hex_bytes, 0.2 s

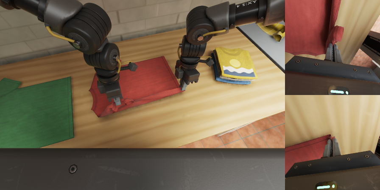R 187 527 343, 5 98 -18, 29 -19 -94, 5. L -98 470 240, 6 98 -18, 29 -18 -94, 3. Base. Head 0 60. Camera 577, 0 87 50, 100 0 0

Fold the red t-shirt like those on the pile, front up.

8017997E27A27EF7FEF138016E07B67A17F9800FAA800800800800800
